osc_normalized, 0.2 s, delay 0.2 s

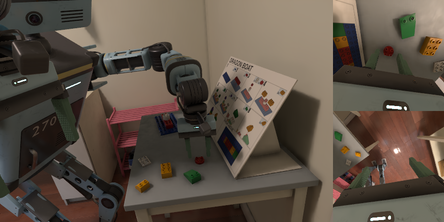R 443 -303 282, 0 0 -100, 0 -100 0, 110. L 582 67 34, 0 0 -100, -97 -26 0, 48. Base. Camera 709 -466 423, -35 86 -39, 94 31 -15

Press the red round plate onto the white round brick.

[0.000, 0.000, 0.000, 0.000, 0.000, 0.000, -1.00, -0.002, 0.001, -0.030, 0.000, 0.000, 0.000, 0.12, 0.000, 0.000, 0.000]
